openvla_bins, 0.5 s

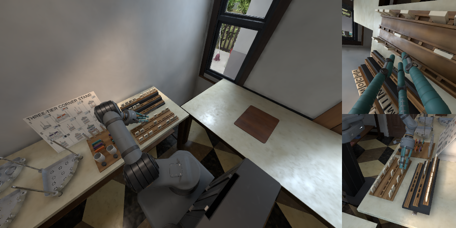R -211 39 963, 57 11 82, 28 91 -31, 26. Base. Camera 824, 0 -65 -76

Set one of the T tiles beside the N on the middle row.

130 130 133 128 128 128 51 128 128 128
